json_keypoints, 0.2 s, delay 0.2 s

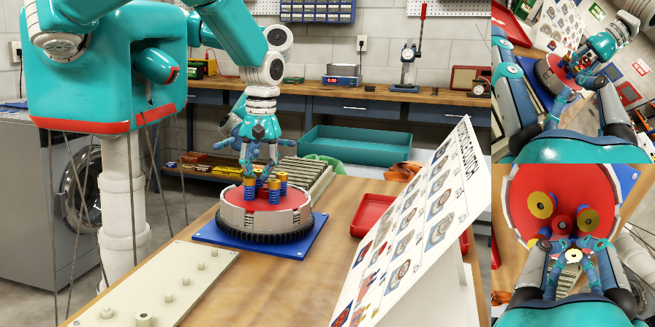R 433 -186 957, 0 -1 -100, -84 54 0, 19, tips 0 -14 123, 15 0 123, 0 19 122, -17 0 123. L 388 -44 978, 52 -85 1, 1 2 100, 12, tips 0 13 123, 96 0 109, 0 -13 123, -93 0 111. Base. Camera 657 -1074 1242, -26 92 -28, 96 28 2
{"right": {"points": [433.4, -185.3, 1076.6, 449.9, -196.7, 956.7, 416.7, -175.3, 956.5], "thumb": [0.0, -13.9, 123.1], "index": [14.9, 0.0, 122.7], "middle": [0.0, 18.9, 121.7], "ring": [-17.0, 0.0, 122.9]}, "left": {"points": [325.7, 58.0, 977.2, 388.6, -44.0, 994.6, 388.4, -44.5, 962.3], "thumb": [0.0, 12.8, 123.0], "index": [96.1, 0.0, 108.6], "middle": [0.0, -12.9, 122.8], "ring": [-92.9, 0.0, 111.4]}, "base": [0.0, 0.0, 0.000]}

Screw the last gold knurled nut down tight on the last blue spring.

{"right": {"points": [432.2, -182.0, 1078.3, 433.5, -194.8, 958.3, 429.0, -170.7, 958.2], "thumb": [0.0, -1.4, 116.4], "index": [-3.1, -1.0, 112.6], "middle": [-2.0, 5.8, 116.0], "ring": [2.0, -1.0, 112.9]}, "left": {"points": [325.2, 58.6, 977.4, 388.1, -43.4, 994.8, 387.9, -43.9, 962.6], "thumb": [0.0, 12.4, 123.2], "index": [95.7, 0.0, 108.9], "middle": [0.0, -12.8, 122.9], "ring": [-96.2, 0.0, 108.3]}}
